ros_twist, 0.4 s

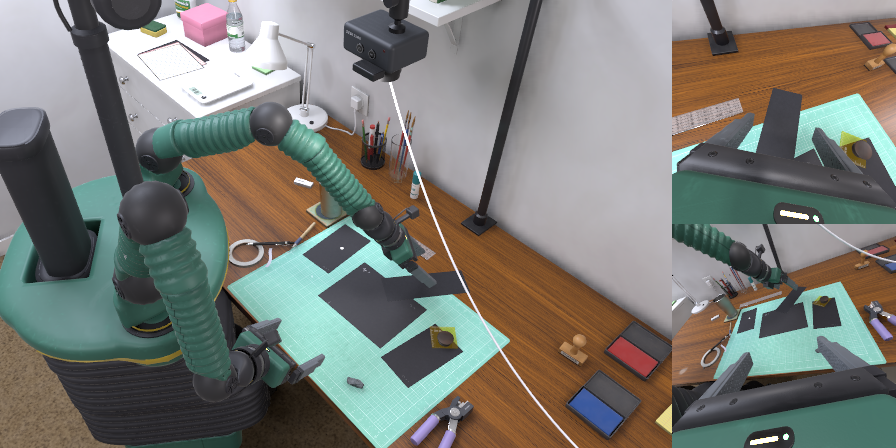R 340 -268 209, 56 61 -56, 67 -73 -14, 110. L 698 17 82, 62 1 -78, 2 -100 0, 99. Base. Camera 301 -982 1223, 11 72 -69, 99 -14 2

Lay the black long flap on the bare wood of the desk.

right_twist: {linear: {x: 0.000, y: 0.001, z: 0.000}, angular: {x: 0.00, y: 0.00, z: 0.00}}
right_gripper: {position: 0.110}
left_twist: {linear: {x: 0.010, y: 0.002, z: -0.045}, angular: {x: 0.00, y: 0.00, z: 0.00}}
left_gripper: {position: 0.099}
cmd_vel: {linear: {x: 0.000, y: 0.000}, angular: {z: 0.000}}
